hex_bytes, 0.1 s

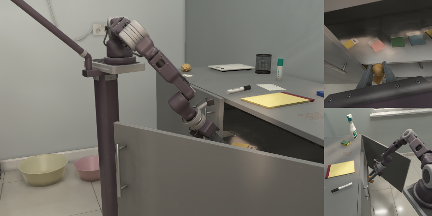R 204 451 1160, 62 70 36, 50 1 -87, 30. Camera 1168, 0 26 97, 100 1 0

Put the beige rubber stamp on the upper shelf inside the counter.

845805907800800800FFB
